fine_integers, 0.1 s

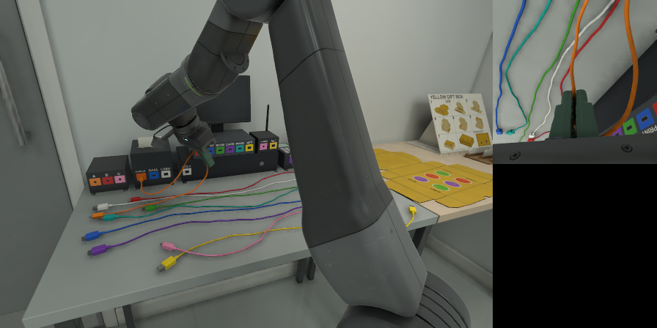R 602 123 920, 23 -43 -88, 88 48 0, 3. Base. Camera -60 241 1195, 87 -31 -39, -32 -95 3
60248,12320,91970,13761,23092,-3578,265,0,0,0

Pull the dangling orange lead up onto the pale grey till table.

60357,11628,88981,13883,23076,-3583,0,12,-2,-3
